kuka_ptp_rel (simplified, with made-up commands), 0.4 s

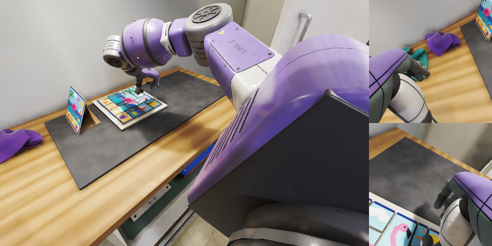R joints -37 128 53 68 71 -87 124, 587 -522 78, 15 -7 -99, -27 -96 3, 30, tips 16 16 107, 16 78 108, 6 43 74, -10 40 66. L joints 121 14 -63 113 56 -116 81, 484 -31 206, 0 0 -100, -100 0 0, 96, tips 15 12 123, 21 -106 124, 4 -106 125, -13 -107 122. Torso joints 313. Base. Head -61 40. Camera 158 -74 403, 38 -67 -64, -87 -49 0

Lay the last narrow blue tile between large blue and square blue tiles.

R: PTP_REL {A1 9.01, A2 -5.43, A3 2.44, A4 12.25, A5 -1.56, A6 -10.76, A7 1.24}
